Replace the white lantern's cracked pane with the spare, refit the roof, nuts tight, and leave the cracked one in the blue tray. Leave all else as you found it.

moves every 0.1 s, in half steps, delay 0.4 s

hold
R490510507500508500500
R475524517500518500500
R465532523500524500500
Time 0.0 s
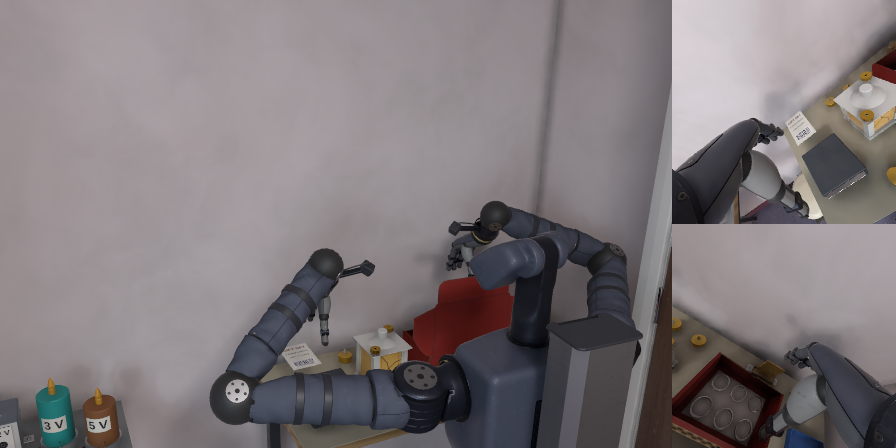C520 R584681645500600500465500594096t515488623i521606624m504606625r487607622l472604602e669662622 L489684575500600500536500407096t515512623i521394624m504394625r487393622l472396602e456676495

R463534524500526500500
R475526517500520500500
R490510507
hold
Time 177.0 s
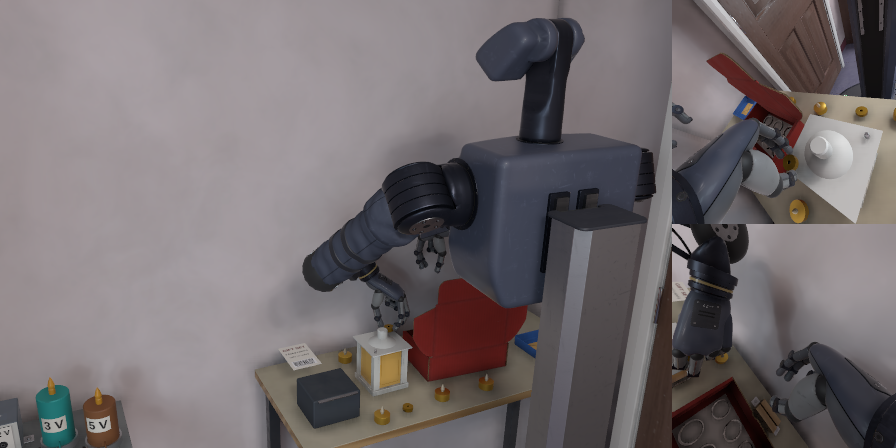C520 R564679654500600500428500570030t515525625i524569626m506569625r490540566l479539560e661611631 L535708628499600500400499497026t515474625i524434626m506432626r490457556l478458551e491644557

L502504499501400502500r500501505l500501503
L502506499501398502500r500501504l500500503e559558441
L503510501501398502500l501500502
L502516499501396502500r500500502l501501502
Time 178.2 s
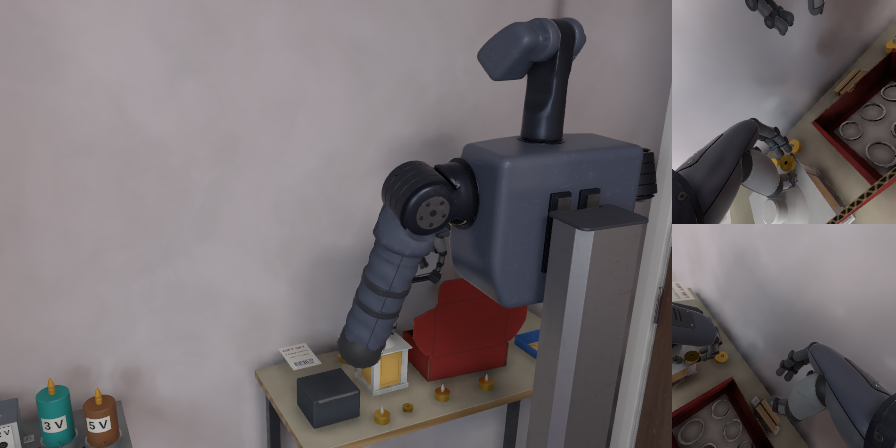C520 R565679655500600500428500570030t515525625i524569626m506569625r490540566l479539560e661611631 L536710628500600500519500402027t515474625i524432626m506432626r490460566l479461559e513667528

Lm500506500
L499502498500502500500t500499499i500503499m500501499
L499502498500508500500t501492498i499506498m500503498r500500499l500500499
L499500498500520500500t501485495i499509497m500506497r500500497l501500497
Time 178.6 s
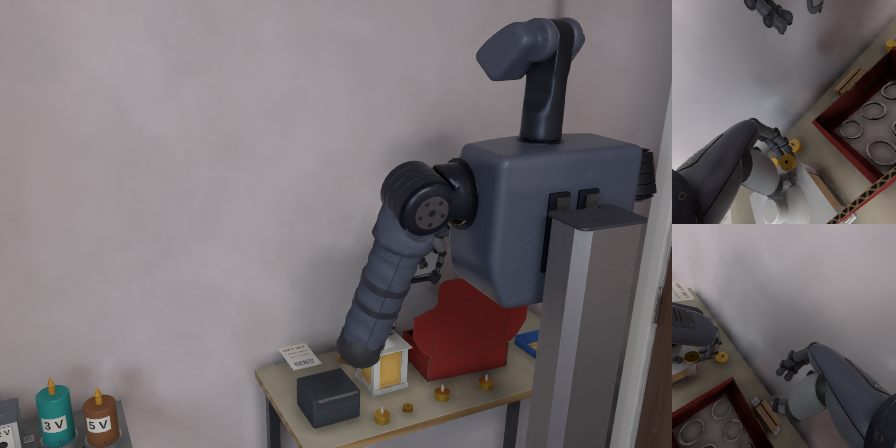C520 R565679654500600500428500570030t515525625i524569626m506569625r490540566l479539560e661611631 L535710628500600500519500402020t515471625i524436626m506435626r490460566l479461559e512667528

L500500500500554500500t501482494i498511496m500508496
L500500500500588500500t501482494i498511496m500508497r500500497l501499497
L497500499499600498500r500500497
L497500499499602498500l500500498
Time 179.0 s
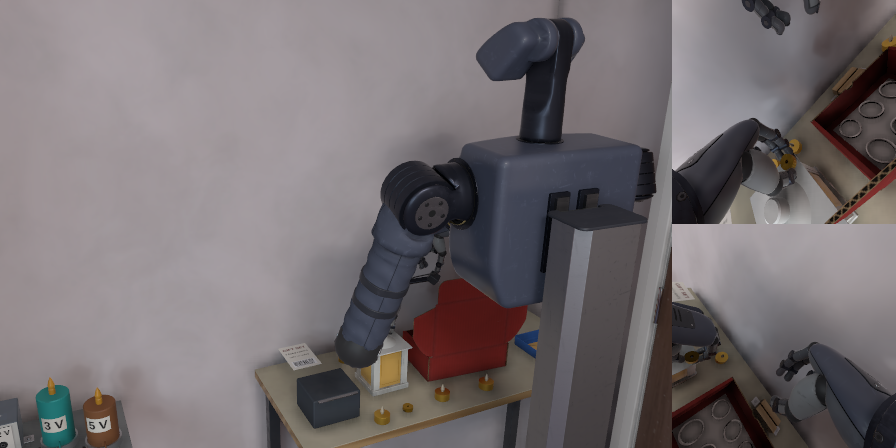C520 R565679655500600500428500570030t515525625i524569626m506569625r490540566l479539560e661611631 L535710627500600500512500401017t516469624i524437626m506437625r490460564l479461558e510666528

L499500498499600498500r500500497l500500498
L499500498499598498500e477458563
L498500501499598498500r500499497l500499498
L500500500499604498500
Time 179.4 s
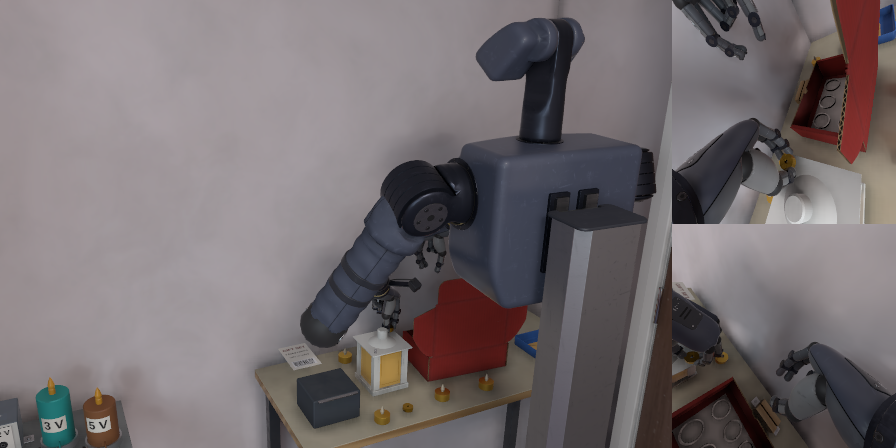C520 R564679654500600500428500570030t515525625i524569626m506569625r490540566l479539560e661611631 L535710627499600500445499416016t515468624i524438625m506437625r491460561l479460555e491655536

L499500498499606498500
L500500500499606498500r499499499l500499499
L500498500500606500500
L500498500500606500500
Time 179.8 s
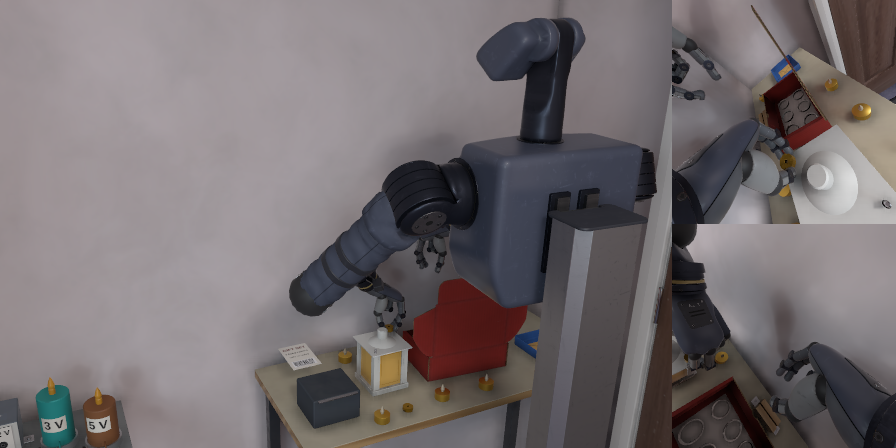C520 R565679654500600500428500570030t515525625i524569626m506569625r490540566l479539560e661611631 L535710628499600500403499475016t515468624i524438625m506437625r491459558l479459552e490647551

L499498498498576501500t502484495r500499499l500500499
L499498498498532501500t501489497i499508498m500506498
L499498498r500499499
hold
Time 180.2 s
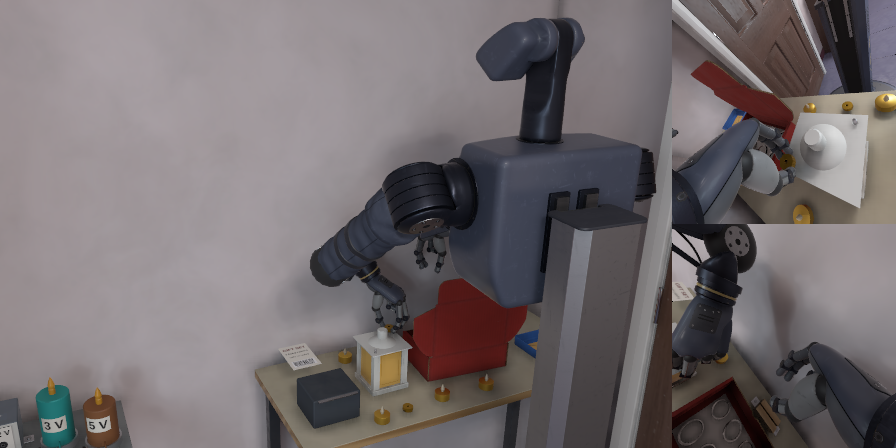C520 R565679655500600500428500570030t515525625i524569626m506569625r490540566l479539560e661611631 L535710628500600501414500551016t515468624i524438625m506437625r490458557l478458552e502639571

Li498507498
L500500500500498500500t501495499i499503499m500502499
L500500500500492500500t501500500i500499500m500499500
L500496500501462502500t500502500i500498500m500498500
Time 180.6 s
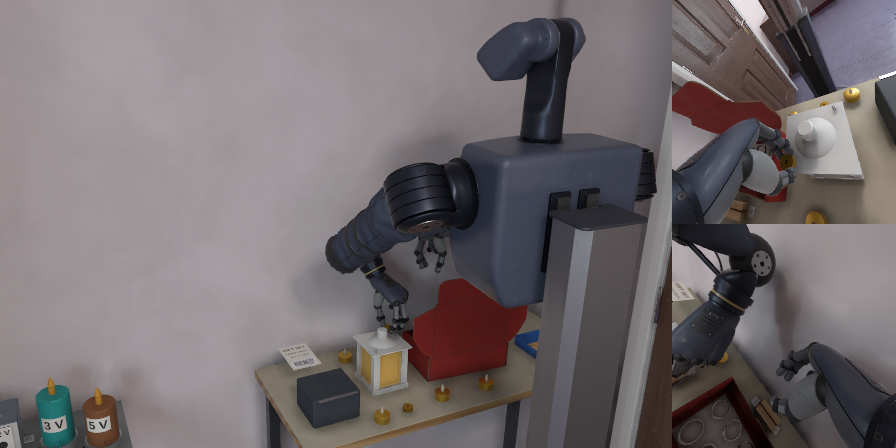C520 R565679654500600500428500570030t515525625i524569626m506569625r490540566l479539560e661611631 L535710628500600500422500563016t515469624i524438626m506437625r490457556l478458551e506637574

L501490497501422502500t500503500i500497500m500497500
L499486498502398499500t500503500i500497500m500497500e424536411
L499488498502392499500m500498500
L502492499502392499500i500497500r500502502l500501502
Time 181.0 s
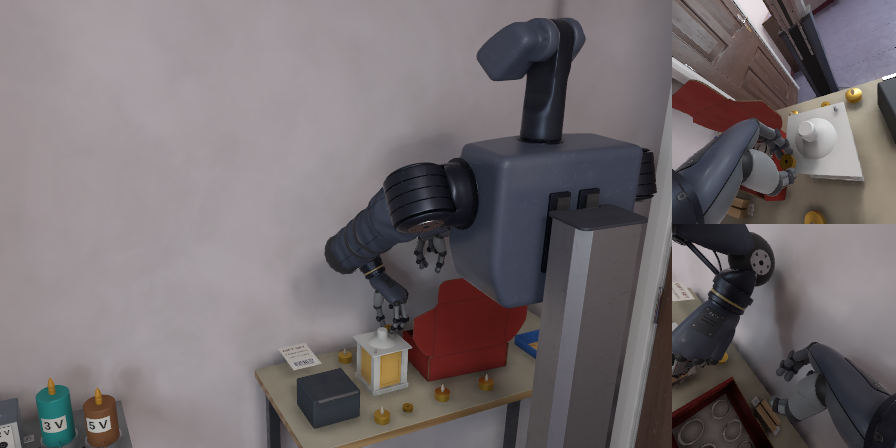C520 R565679655500600500428500570030t515525625i524569626m506569625r490540566l478539560e661611631 L535710628499600500415499553020t515471624i524436626m506435625r490457556l478458551e503639571

L504496499502392499500r500501503l500501503
L503498501502396499500i500499500r500501507l501503504e484534415
L503498501502400499500t500501500r500501506l501501505
L503502501503400501500r500500504e528546433
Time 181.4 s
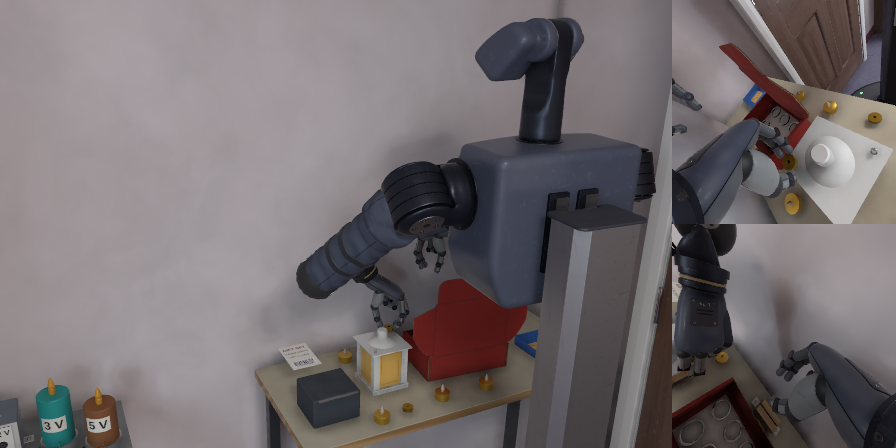C520 R564679654500600500428500570030t515525625i524569626m506569625r490540566l479539560e661611631 L535708627499600499402499479026t515473624i524433626m506432625r490458556l478459551e489646552

L503506501503398501500r500500502l500500503
L503510501503396501500r500500502
L503512501501394502500r500500502l500500502
L503512501501412502500r500500502
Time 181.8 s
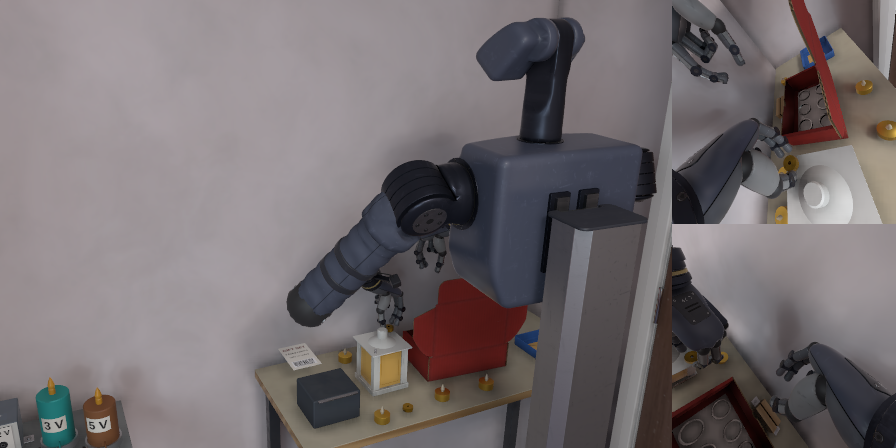C520 R565679654500600500428500570030t515525625i524569626m506569625r490540566l479539560e661611631 L535708627499600499444499417027t515474624i524432626m506432625r490460563l479461557e490654536

L500506500502454503500
hold
hold
L500502500500500500500
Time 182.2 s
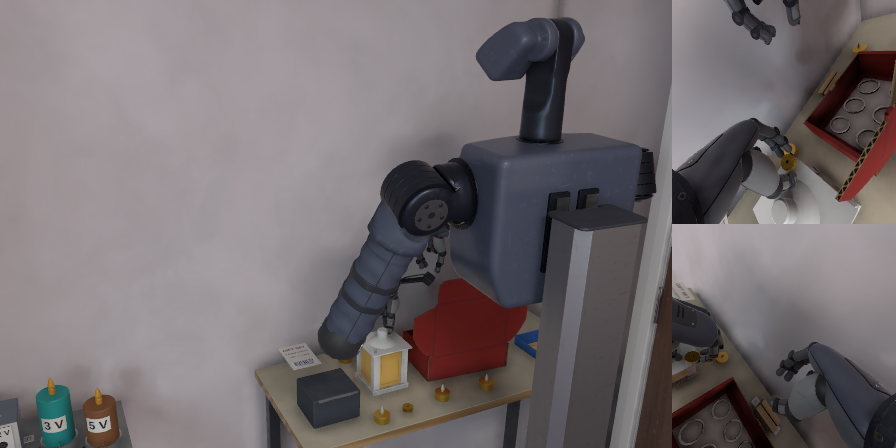C520 R565679654500600500428500570030t515525625i524569626m506569625r490540566l478539560e661611631 L536710627501600500513500401027t515474624i524432626m506432625r490459566l478461559e508666528

Lt500495500i499507499m500505500
L500500500
L498500501i500506500m500505500
Lt501500500i500501500m500501500
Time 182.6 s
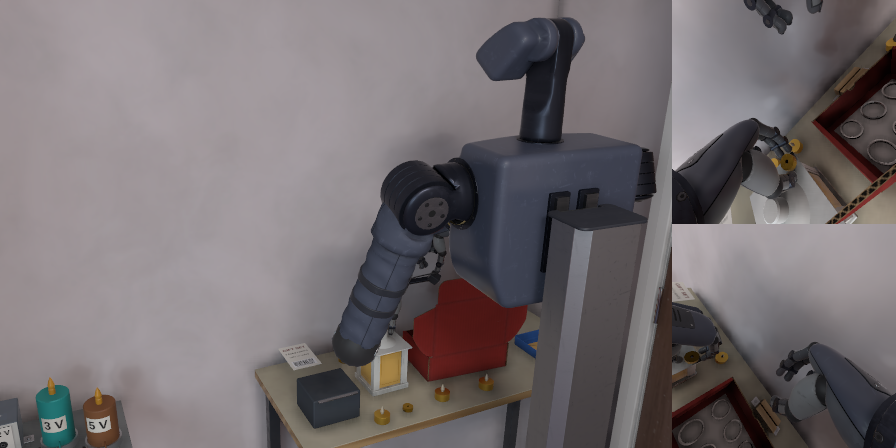C520 R564679654500600500428500570030t515525625i524569626m506569625r490540566l479539560e661611631 L535710628500600500518500402027t515474624i524432626m506432625r490459566l478461559e510666528

L497502499500504500500t501493498i499503499m500503499r500500499l501500499
L499502498500510500500t501485495i499506497m499506497r500500497l501500497
L499500498498530501500t501480493i499509496m499508496
L498500501498562501500t501482494i499510497r500500497l501500497
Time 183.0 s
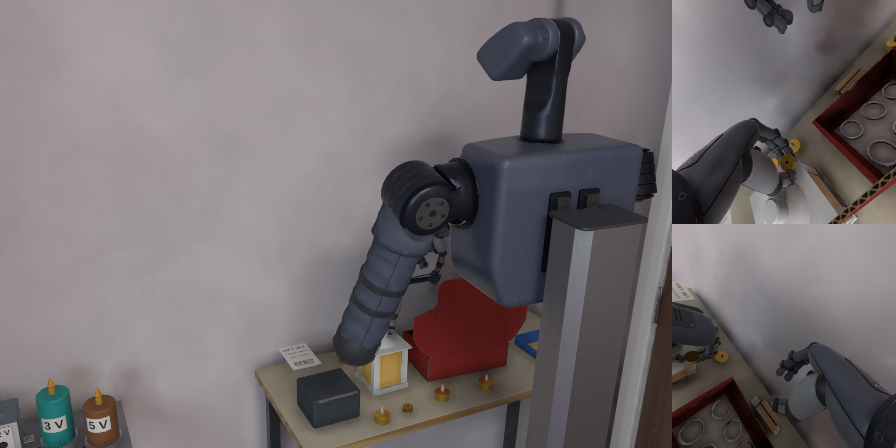C520 R565679654500600500428500570030t515525625i524569626m506569625r490540566l479539560e661611631 L535710628500600500518500402020t515472625i524437626m506437626r490459566l478461559e510666528

L498500501499586498500m500508497r500500497
L498498501501594497500r500500497l500500498
L498500501499594498500t501482494r500500497l500500498
L498500501499594498500r500500497l500500498e454448557
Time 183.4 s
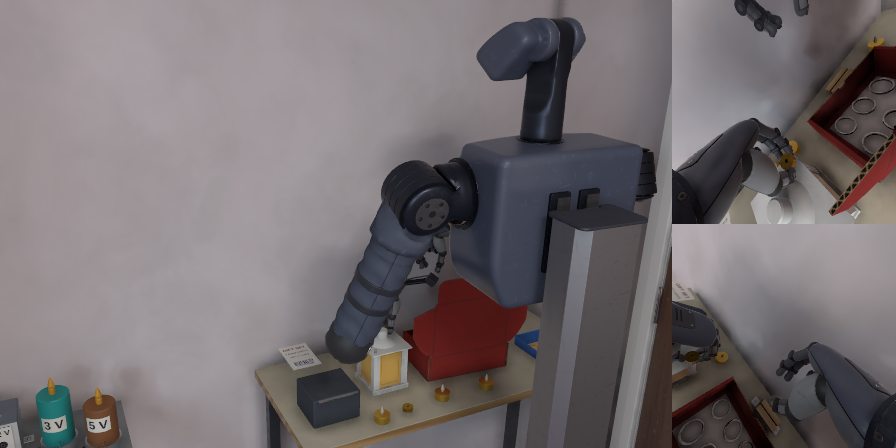C520 R565679654500600500428500570030t515525625i524569626m506569625r490540566l479539560e661611631 L535710627499600500494499400016t516469624i524438625m505438624r490460563l479461556e503663529

L497500499499596498500
L497500499499596498500t499483494i498510497m500507497r500499498l500499498
L500498500501578497500
L500498500501542497500
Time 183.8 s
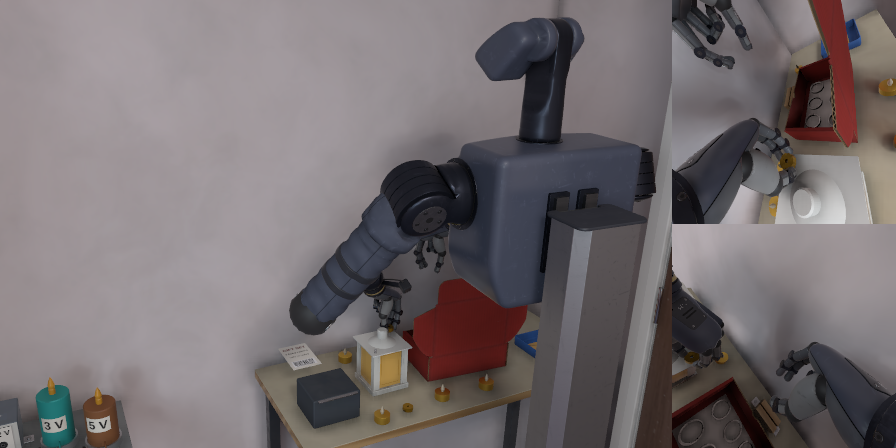C520 R565679654500600500428500570030t515525625i524569626m506569625r490540566l478539560e661611631 L535710628499600499431499427015t516468624i524437625m506438625r490460559l479460554e488651540

Lr499499499l500499499
hold
hold
L502500499500534500500t497481494i497513496m500508497r500499499
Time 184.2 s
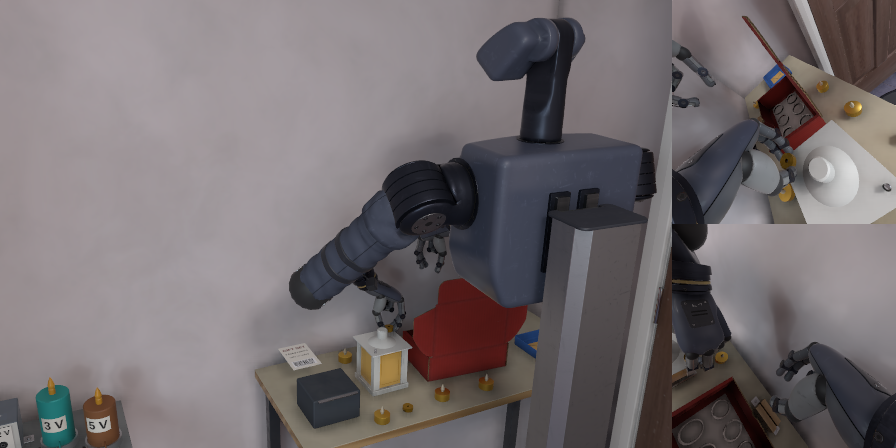C520 R565679655500600500428500570030t515525625i524569626m506569625r490540566l479539560e661611631 L535710628500600500404500472015t517468624i524437625m506438625r490459558l479460552e489646550

L502500499500564500500t497479492i497514495m500509496
L500500500500550500500r500499499
hold
Lt496478492
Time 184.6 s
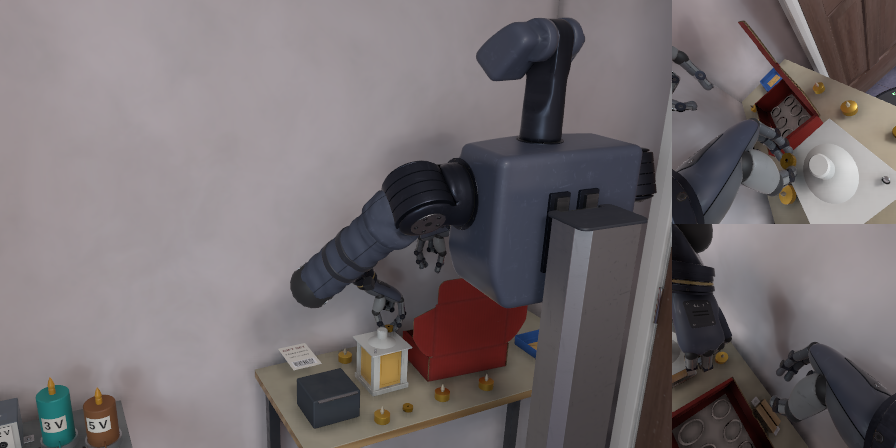C520 R565679654500600500428500570030t515525625i524569626m506569625r490540566l479539560e661611631 L535710628500600500402500482015t517468624i524437625m505438625r490458557l478459551e490646553

hold
hold
hold
L500500500498524501500t495479491
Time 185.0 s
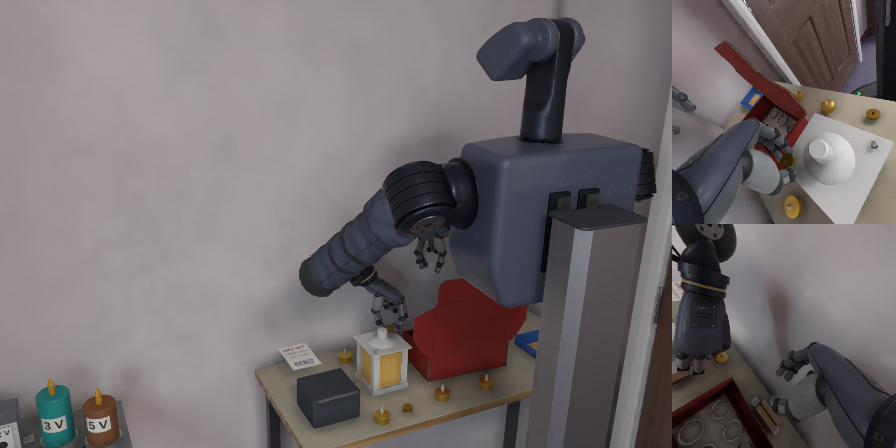C520 R565679655500600500428500570030t515525625i524569626m506569625r490540566l479539560e661611631 L535710628500600500400500503015t518468624i523437625m505439624r490457556l478459551e493644558

L500500500500544500500
L500500500500534500500
Lt494479492
hold
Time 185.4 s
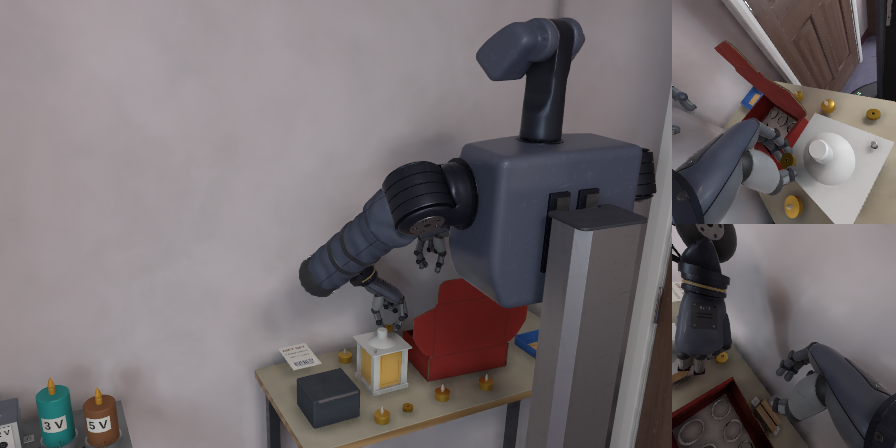C520 R565679654500600500428500570030t515525625i524569626m506569625r490540566l479539560e661611631 L535710628500600500400500509015t517468624i523437625m505439624r490457556l478459551e494643560

hold
L499500498t492479492
L499500498500506500500
L499500498500526500500
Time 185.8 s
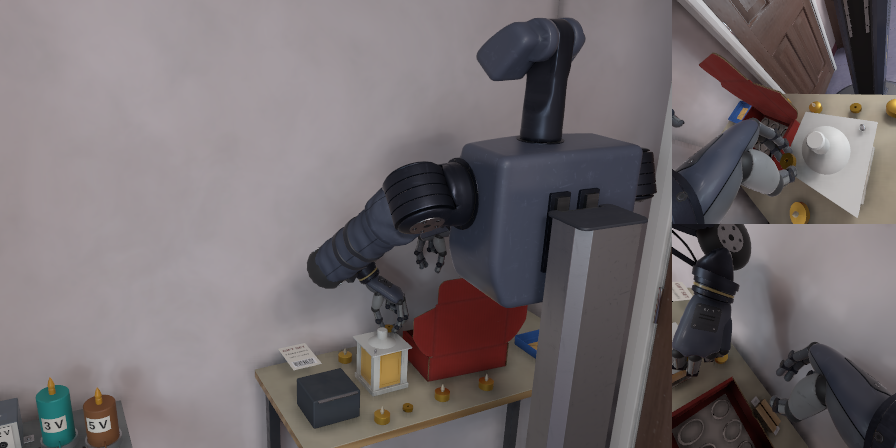C520 R565679654500600500428500570030t515525625i524569626m506569625r490540566l479539560e661611631 L535710628500600500403500524015t517468624i523437625m505439624r490457556l478459551e497642564

L500500500500542500500
L500500500500532500500
hold
Lt491478491
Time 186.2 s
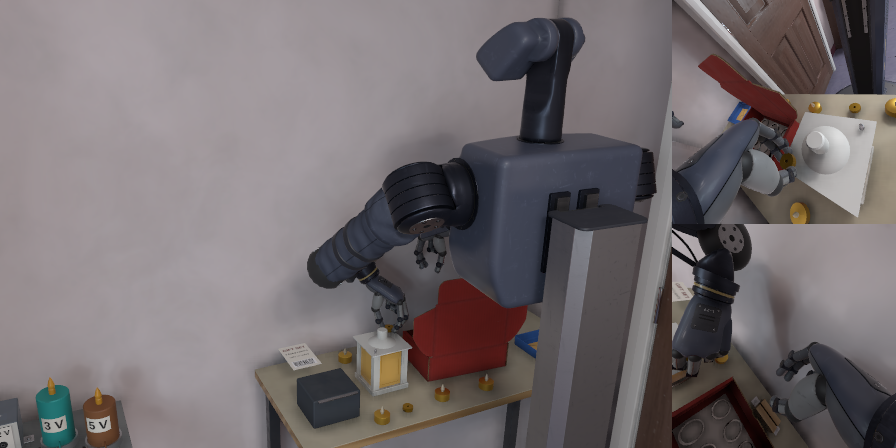C520 R565679654500600500428500570030t515525625i524569626m506569625r490540566l479539560e661611631 L535710628500600500405500531015t517468624i523437625m505438624r490457556l478459551e498641566

hold
hold
Lt494485495i499509497m501507498
Lt498496499i500503499m500502499
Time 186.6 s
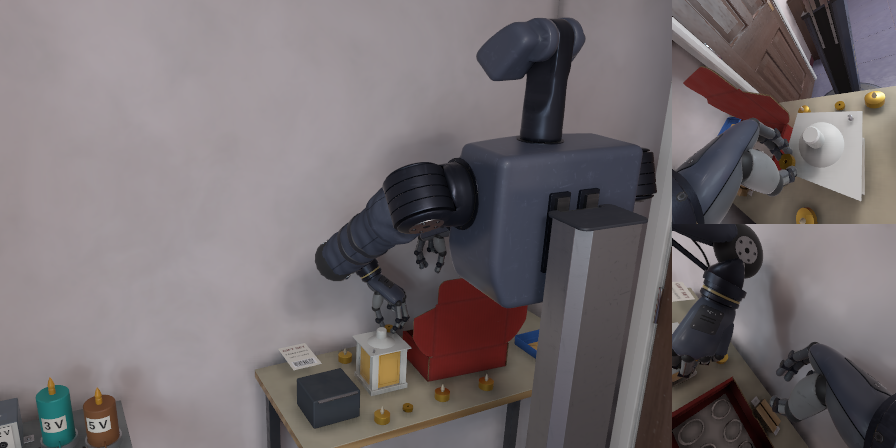C520 R565679654500600500428500570030t515525625i524569626m506569625r490540566l479539560e661611631 L535710628500600500410501543015t517468624i523437625m505438624r490457556l478459551e501639569

Lt500501500i500499500m500499500
L500496500t499502500i500498500m500498500
L500474500t498503500i500497500m500497500
L499450498501498502500t498504500i500496500m500496500r500500501
L494438487499480503500t498513500i500488500m500487500r500502503l501502503
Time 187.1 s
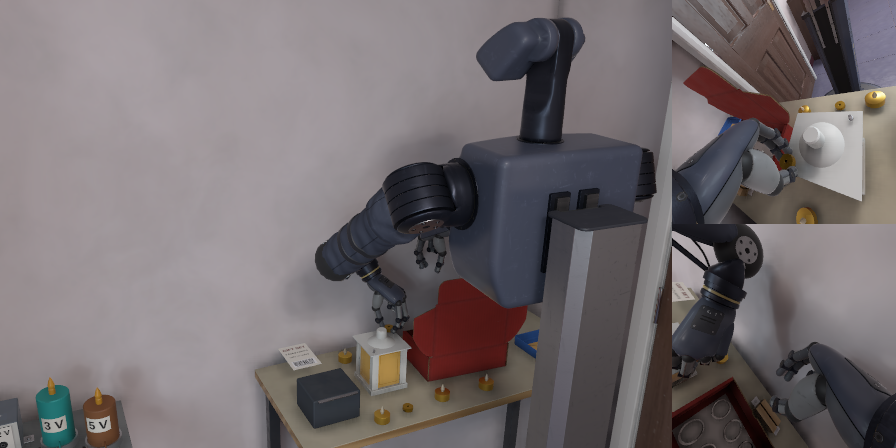C520 R565679654500600500428500570030t515525625i524569626m506569625r490540566l479539560e661611631 L535710628500600500410500543017t519469624i523436625m505437625r490457556l478459551e501639569

L488440472498456501500t499513500i500488500m501487500r500502506l500502505
L484458451499430498500t499510500r500501504e417514401
L484478436499412498500m501496500
L492492426499404498500r500500502l501500502
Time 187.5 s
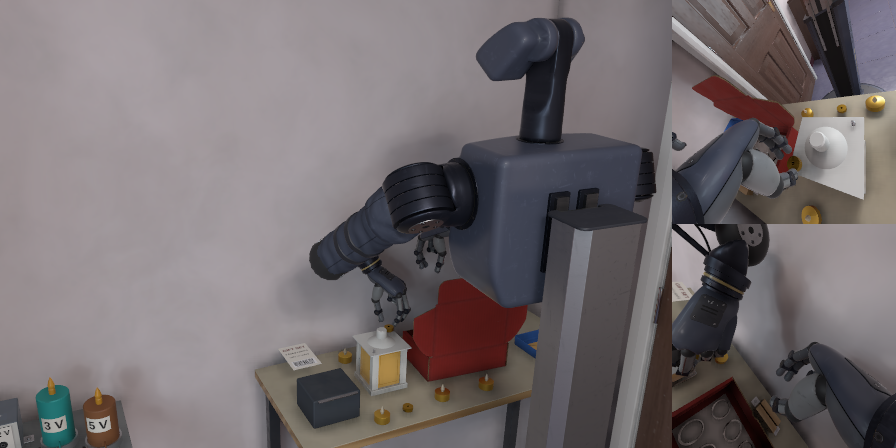C520 R565679655500600500428500570030t515525625i524569626m506569625r490540566l478539560e661611631 L535701627499600500408499538030t517475624i523430625m505431625r490458557l479459552e495638566

L501500422500402500500
L512508420500406500500r500500502
L520516422502410499500r500500502l500500502
L527530429502412499500r500500502e524538385
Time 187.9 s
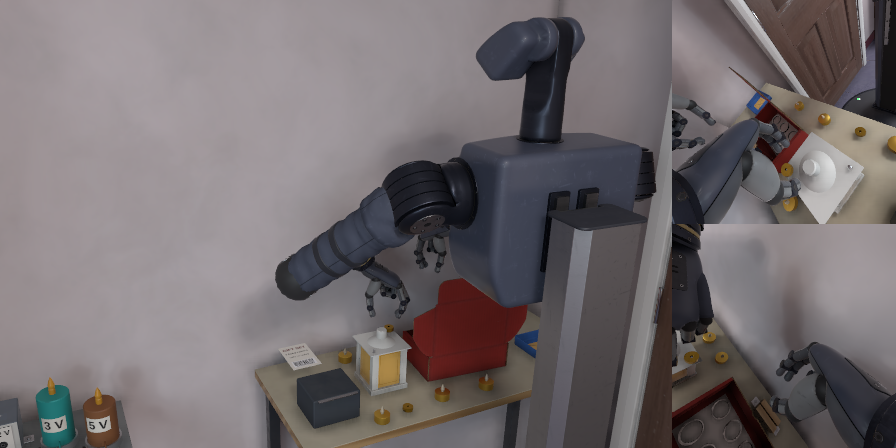C520 R564679654500600500428500570030t515525625i524569626m506569625r490540566l479539560e661611631 L531696615499600499402499478049t516485624i523421625m506421625r490459562l478461556e478642541

L530542434502414499500r500500502l500500502e559558391
L532560440502414499500e594570392
L534578443500414500500
L534592451498420501500
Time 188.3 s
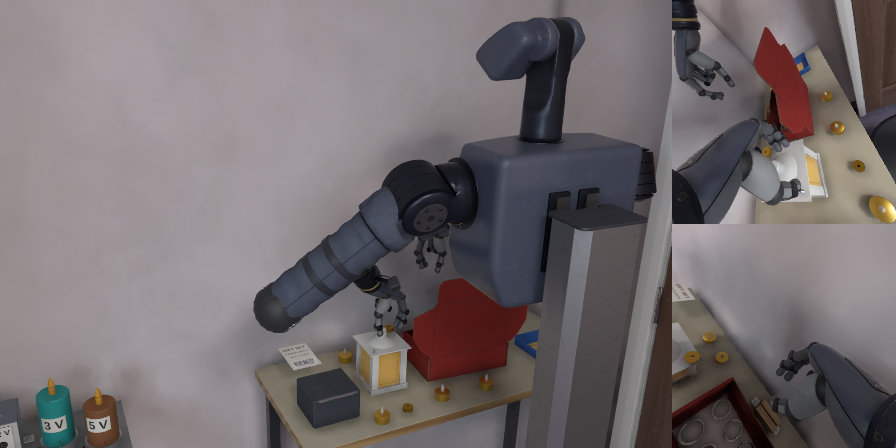C520 R565679654500600500428500570030t515525625i524569626m506569625r490540566l479539560e661611631 L535699598500600500438499422049t515486624i523421625m506421625r490459565l479461559e476646514

L533602459499430503500
L524592472499452503500r500501500
L513574484498476504500
L504546495498490501500
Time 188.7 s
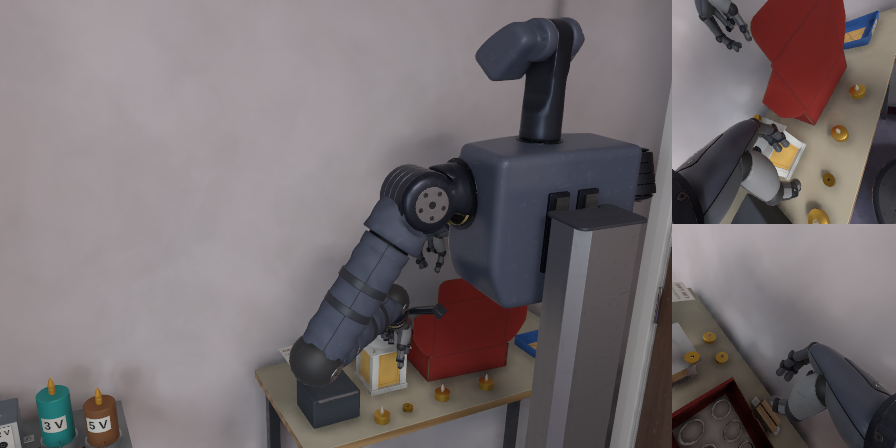C520 R565679654500600500428500570030t515525625i524569626m506569625r490540566l479539560e661611631 L542714586501600500495500400049t516486624i523421625m506421625r490459566l479461560e500660492

hold
hold
hold
hold
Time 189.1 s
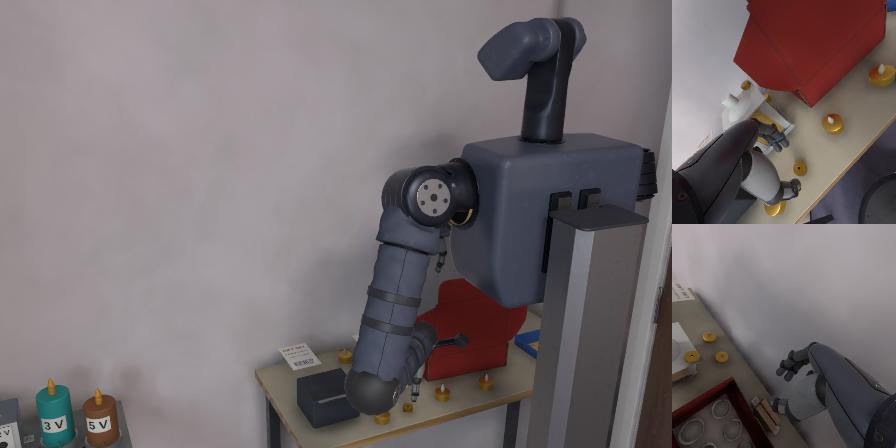C520 R565679654500600500428500570030t515525625i524569626m506569625r490540566l479539560e661611631 L545730582500600500519500402049t516486624i523421625m506421625r490460566l479461560e517664486

hold
hold
hold
hold
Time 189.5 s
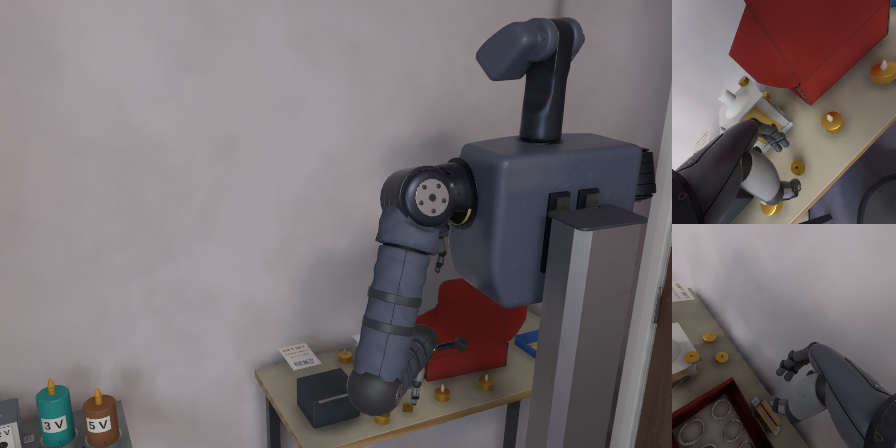C520 R565679654500600500428500570030t515525625i524569626m506569625r490540566l478539560e661611631 L545730582500600500519500402049t516486624i523421625m506421625r490460566l479461560e517664486

hold
L497500499
hold
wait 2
L497512499t499495500i501505500m500504500
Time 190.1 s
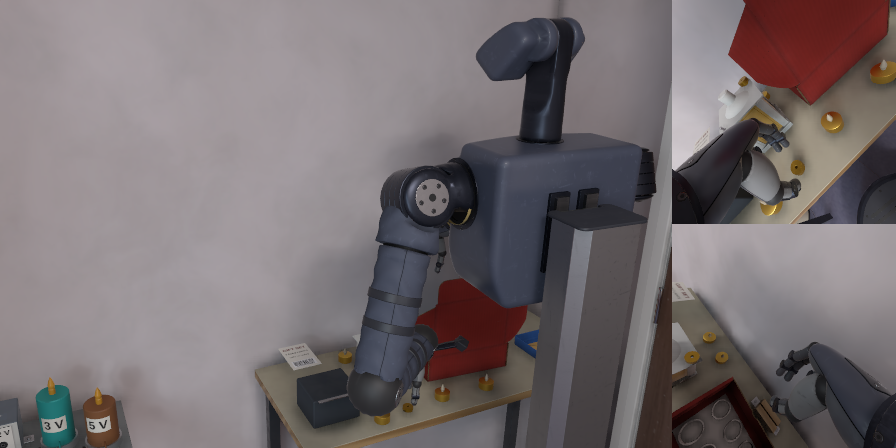C520 R565679654500600500428500570030t515525625i524569626m506569625r490540566l479539560e661611631 L545730582500600500519500402049t516486624i523421625m506421625r490460566l479461560e517664486

L496526501
L496532501t500495500i500505500m500504500
L497532499t500496500i500504500m500504500
L499530498t500497500m500504500
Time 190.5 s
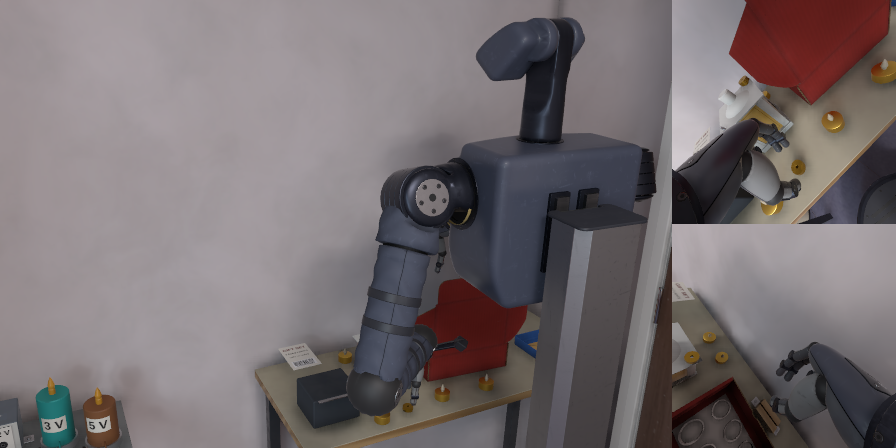C520 R565679654500600500428500570030t515525625i524569626m506569625r490540566l479539560e661611631 L545730582500600500519500402049t515485624i523422625m506421625r490460566l479461560e517664486

L500526500t500499500i500501500m500501500e503504508
L500516500t501491498i499505499m500504499r500499499l500500499e500502507
Lt500498500i500502500m500501500r500499500l501500500e499500503
Lt501490498i499505499m500505499r500500498l500500498
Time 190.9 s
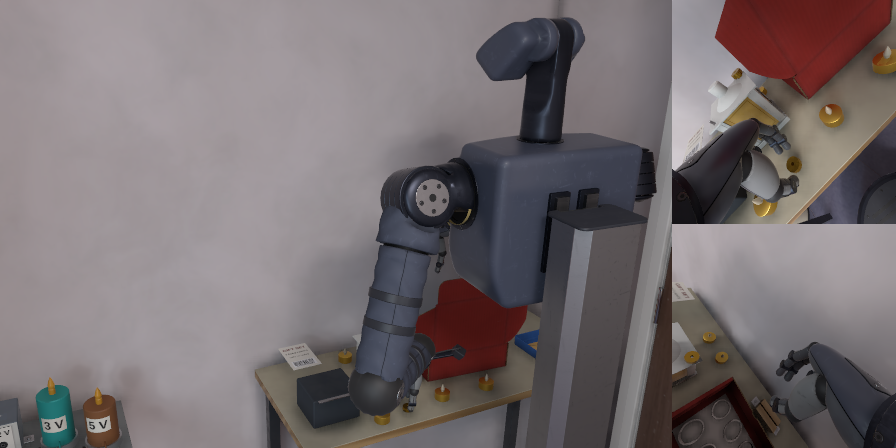C520 R565679654500600500428500570030t515525625i524569626m506569625r490540566l479539560e661611631 L544737582500600500519500402037t515479624i524428625m506427625r490460566l479461560e518665487

Lt499503501i500498501m500499501r500500501l500500501
Lt499500501i500502501m500502501l500500501
Lt499500502i501503501m500503501
Li501505500m500505500
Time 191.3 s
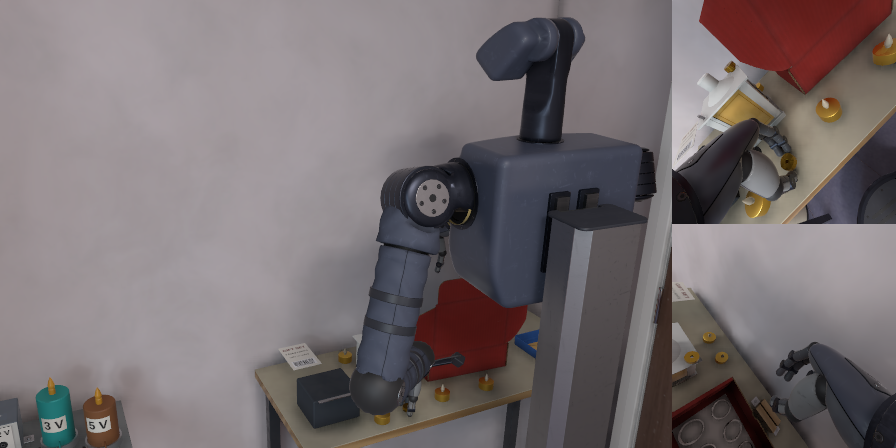C520 R565679655500600500428500570030t515525625i524569626m506569625r490540566l479539560e661611631 L544740582500600500519500402029t515474623i524432625m506430625r490459565l479461559e518665488

Lt500495500i500506500m500505500
Lt500494500m500505500
Lt501495498i499502499m500501499
Lt501490497i499504498m500502498r500500498l500500498
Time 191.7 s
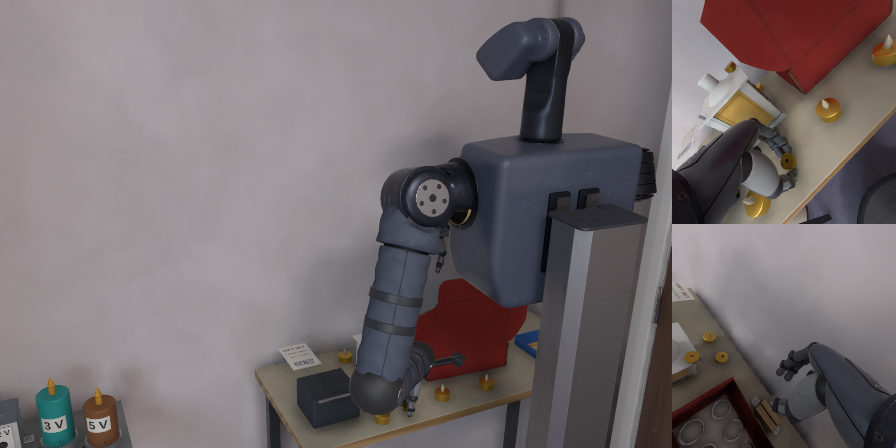C520 R565679654500600500428500570030t515525625i524569626m506569625r490540566l479539560e661611631 L544740582500600500519500402025t515473625i524434626m506433625r490459566l479461560e518665488

Lt502485495i499507497m500504497r500500497l501500497
Li499508498m500505498r500500497
Li499508498r500500497l501499497
Lr500500497
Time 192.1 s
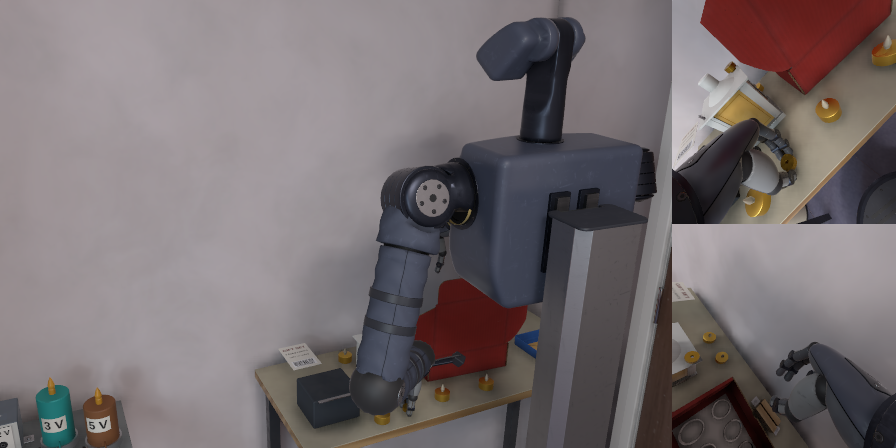C520 R565679654500600500428500570030t515525625i524569626m506569625r490540566l479539560e661611631 L544740582500600500519500402019t515471625i524437626m506437625r490459566l479461560e518665488

Lr500500497l500500498
Lr500500497l500500498
L500496500
L500474500r500499497l500499498
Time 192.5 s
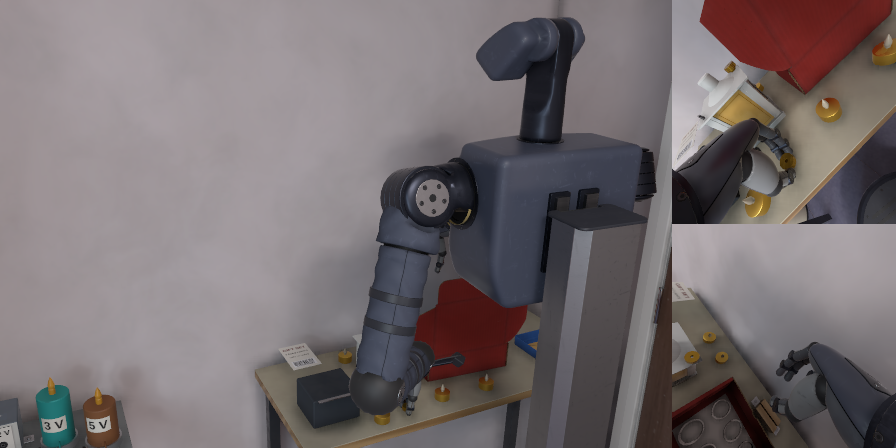C520 R565679654500600500428500570030t515525625i524569626m506569625r490540566l479539560e661611631 L544740582500600500519500402017t515469624i524437625m507437624r490460562l479460556e518665488

L501448502
L498428501
L495418503498496501500r499499499l500499498
L482406517500488500500e490500507
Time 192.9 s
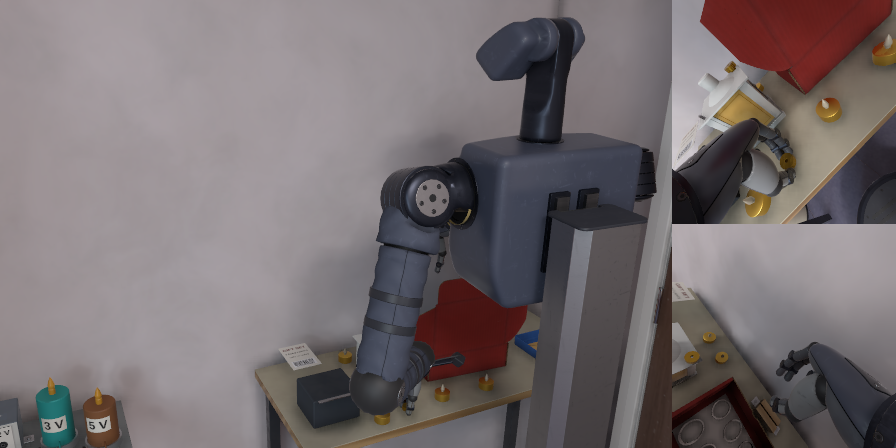C520 R565679654500600500428500570030t515525625i524569626m506569625r490540566l479539560e661611631 L544739582500600500519500402017t515469624i524437625m507437624r490460559l479460554e518665487

L468398531500480500500e494506521
L447402547500474500500r500499499
L435418558500468500500
L428442562498466501500
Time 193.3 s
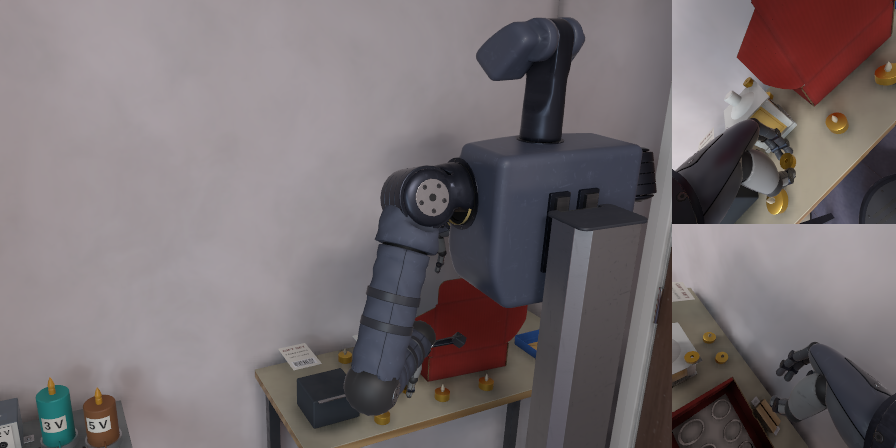C520 R565679654500600500428500570030t515525625i524569626m506569625r490540566l479539560e661611631 L543723583500600500521500402017t515469624i524437626m507437624r490458557l478459551e515664486

L433468559498470501500
L458504538500482500500
L483530514
L496526501501498502500
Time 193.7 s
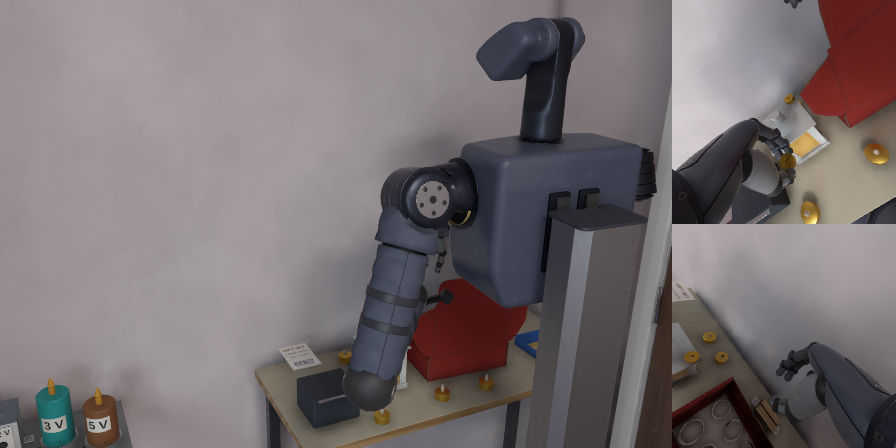C520 R565679654500600500428500570030t515525625i524569626m506569625r490540566l479539560e661611631 L531704593500600500541500409017t515469624i524437626m507437624r490457556l478458551e516667496

hold
hold
hold
L501500502
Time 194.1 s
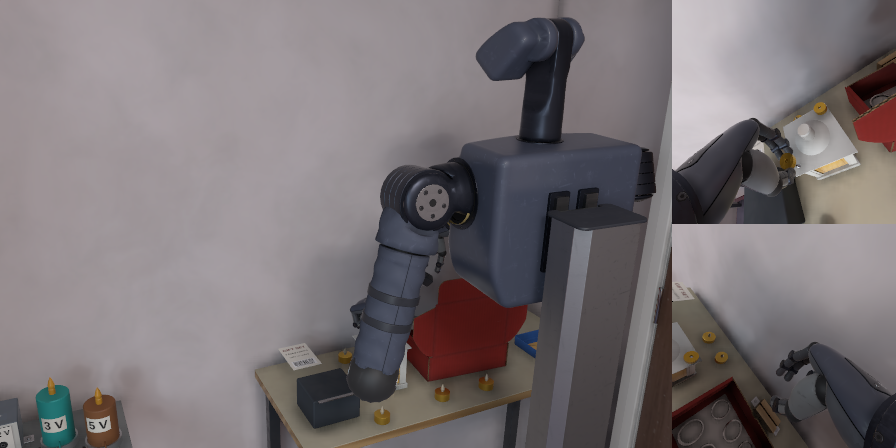C520 R565679655500600500428500570030t515525625i524569626m506569625r490540566l479539560e661611631 L523705600500600499551499414017t515469624i524437626m507437624r490457556l478458551e517668501

hold
hold
hold
L502502499
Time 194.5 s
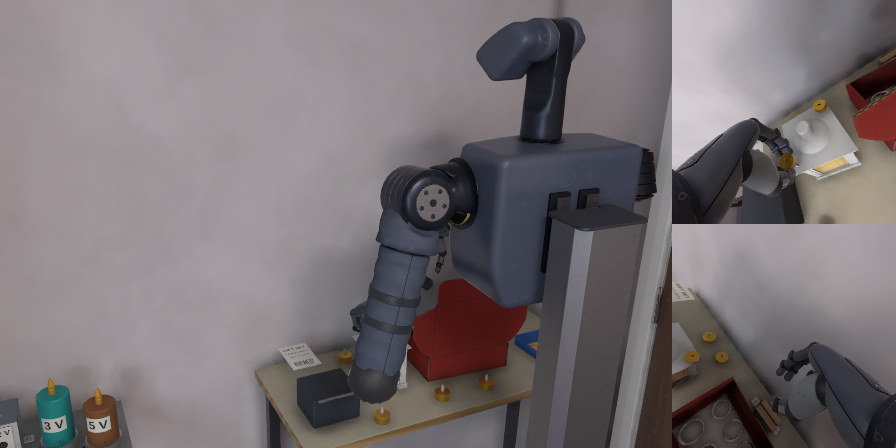C520 R565679654500600500428500570030t515525625i524569626m506569625r490540566l479539560e661611631 L523706600500600500551500414017t515469624i524437626m507437624r490457556l478458551e518668501

L504506499
L504508499t502488497i498509497
L502508499
L500506500
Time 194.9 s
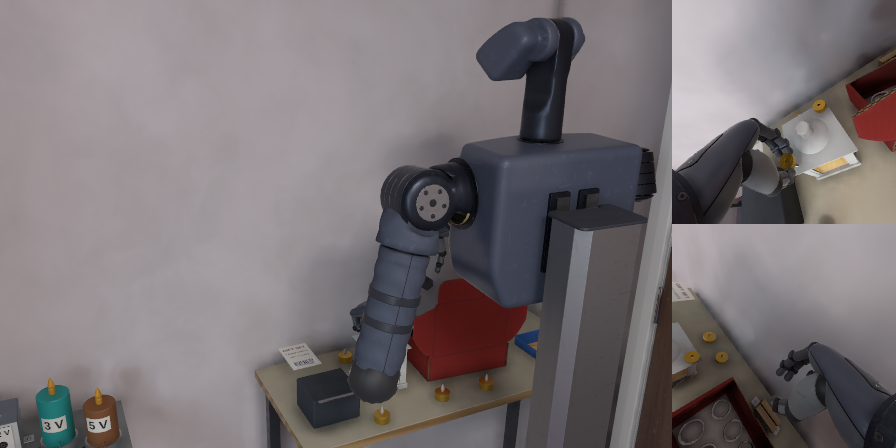C520 R565679654500600500428500570030t515525625i524569626m506569625r490540566l479539560e661611631 L524706600500600500551500414017t515469624i524437626m507437624r490457556l478458551e518668501

L500506500
L500506500
L500506500
hold
